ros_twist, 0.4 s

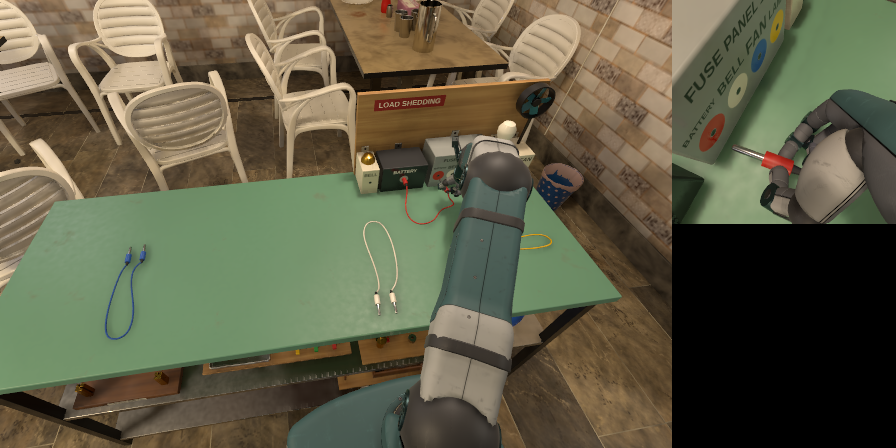R 679 -384 42, 49 37 -79, -10 -88 -47, 2, tips 18 34 106, 19 57 108, 6 45 63. Base. Head -15 49. Camera 16 152 769, 64 -17 -75, -26 -97 0

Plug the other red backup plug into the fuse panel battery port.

twist: {linear: {x: 0.027, y: -0.003, z: -0.005}, angular: {x: 0.14, y: 0.08, z: -0.15}}
gripper: {position: 0.000}
thumb: {thumb_x: 0.000, thumb_y: 0.000, thumb_z: 0.000}
index: {index_x: 0.000, index_y: 0.000, index_z: 0.000}
middle: {middle_x: 0.000, middle_y: 0.000, middle_z: 0.000}
cmd_vel: {linear: {x: 0.000, y: 0.000}, angular: {z: 0.000}}
head: {pan: 0.00, tilt: 0.00}
